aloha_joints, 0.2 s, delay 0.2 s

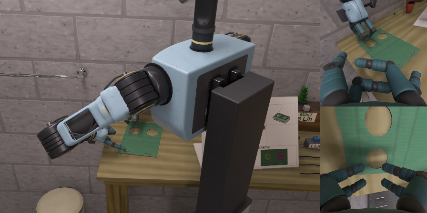R joints 71 20 -111 61 -86 57 92, 507 -127 32, -7 8 -99, -62 77 11, 30, tips 19 -23 109, 19 22 109, -19 23 109, -19 -23 109. L joints 44 39 -84 77 137 -34 -18, 455 29 79, 9 -87 -49, -99 -2 -14, 25, tips 19 -25 104, 19 -66 131, -19 22 85, -19 92 115. Torso joints 875. Base. Camera -484 728 927, 59 -62 -52, -71 -71 4
[0.773, 0.675, -1.466, 1.348, 2.397, -0.592, -0.323, 0.23, 0.019, -0.025, 0.104, 0.019, -0.066, 0.131, -0.019, 0.022, 0.085, -0.019, 0.092, 0.115, 1.240, 0.353, -1.938, 1.060, -1.499, 0.997, 1.604, 0.26, 0.019, -0.023, 0.109, 0.019, 0.022, 0.109, -0.019, 0.023, 0.109, -0.019, -0.023, 0.109, 0.875, 0.000, 0.000, 0.000]

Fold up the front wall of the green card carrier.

[0.772, 0.675, -1.465, 1.348, 2.398, -0.593, -0.324, 0.23, 0.019, -0.025, 0.104, 0.019, -0.066, 0.131, -0.019, 0.022, 0.085, -0.019, 0.092, 0.115, 1.127, 0.226, -1.859, 0.614, -1.392, 1.022, 1.281, 0.27, 0.019, -0.023, 0.109, 0.019, 0.022, 0.109, -0.019, 0.023, 0.109, -0.019, -0.023, 0.109, 0.875, 0.000, 0.000, 0.000]
